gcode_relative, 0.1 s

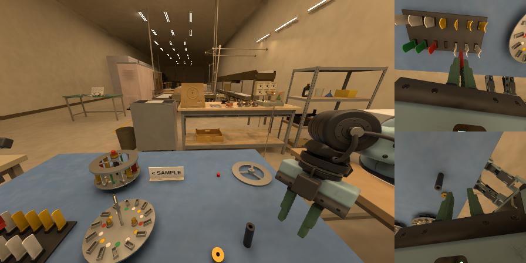R 413 -217 155, -12 24 -96, -87 -49 -1, 28. L 459 455 162, 0 0 -100, -15 -99 0, 5. Base. Camera 228 -4 434, 94 -4 -35, -5 -100 0

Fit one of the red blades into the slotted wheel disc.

T2 G91 G1 X3.5 Y-23.8 Z6.7 A-0.1 B-0.1 C-4.1 S0.0
